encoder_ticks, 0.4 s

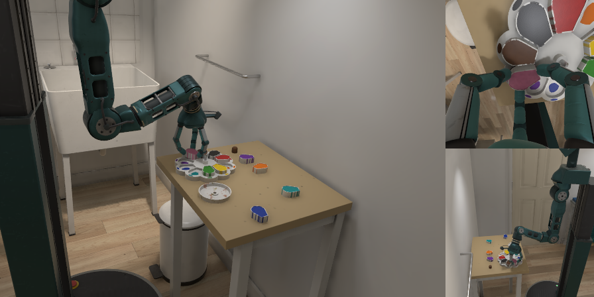R joints -13 -5 118 30 -87 134, 364 123 841, 0 0 -100, -42 -91 0, 42, tips 0 -24 152, 33 19 152, -22 13 153. Torso joints 708. Base. Camera 127 -958 1344, 28 87 -41, 96 -28 7
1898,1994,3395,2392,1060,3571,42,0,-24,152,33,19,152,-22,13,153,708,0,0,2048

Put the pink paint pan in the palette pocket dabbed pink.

1898,1991,3380,2392,1076,3561,27,0,-14,148,24,14,150,-5,3,144,708,0,0,2048
